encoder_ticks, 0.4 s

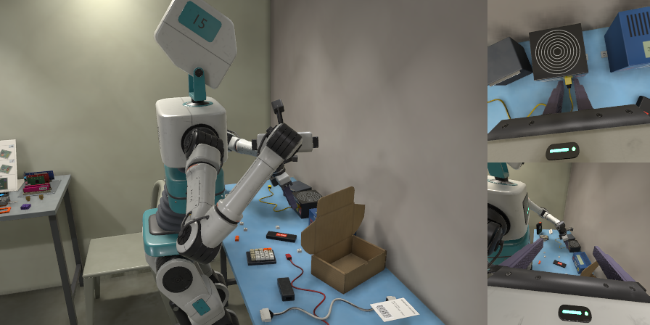R joints -27 58 76 118 -34 95 -40, 263 -322 466, 33 89 -32, 94 -33 5, 128. L joints 47 37 -70 113 -146 86 68, 470 142 51, 39 0 -92, 0 -100 -1, 26. Torso joints 345. Base. Camera -100 -1320 784, 22 92 -33, 97 -25 -2
1742,2713,2918,3389,1658,3127,1588,128,2579,2471,1247,3334,389,3028,2822,26,345,0,0,2048

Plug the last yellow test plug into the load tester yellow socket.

1742,2713,2918,3389,1658,3127,1588,128,2599,2512,1302,3402,456,3115,2876,39,345,0,0,2048
